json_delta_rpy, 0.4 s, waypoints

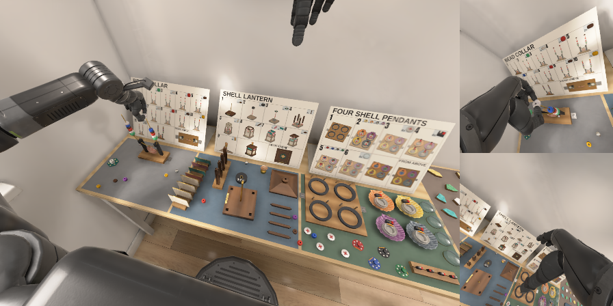R 437 0 579, 0 0 -100, 100 0 0, 96, tips 15 -12 123, 21 106 124, 4 106 125, -13 107 122, -28 104 102. L 494 474 253, -1 -1 -100, -91 -41 1, 5, tips 17 -32 106, 18 -61 108, 6 -45 65, -10 -41 58, -21 -41 52. Base. Head 15 49. Camera 71 23 657, 63 17 -76, 25 -97 0

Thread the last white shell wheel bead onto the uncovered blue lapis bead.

{"right": {"position": {"x": 0.0, "y": 0.0, "z": 0.1}, "thumb": {"thumb_x": 0.0, "thumb_y": 0.1, "thumb_z": 0.0}}, "left": {"position": {"x": -0.5, "y": -1.4, "z": -0.4}, "rotation": {"roll": 0.1, "pitch": 0.0, "yaw": 0.1}, "grip": 0.00, "thumb": {"thumb_x": 0.3, "thumb_y": -1.9, "thumb_z": -1.2}, "index": {"index_x": 0.6, "index_y": 4.3, "index_z": -2.1}, "middle": {"middle_x": 0.0, "middle_y": 0.5, "middle_z": 0.3}, "ring": {"ring_x": -0.3, "ring_y": -0.2, "ring_z": -0.2}, "little": {"little_x": 0.6, "little_y": 0.7, "little_z": 0.4}}, "base": {"forward": 0.0, "left": -0.2, "turn_left": 0.0}, "head": {"pan": -0.1, "tilt": -0.1}}
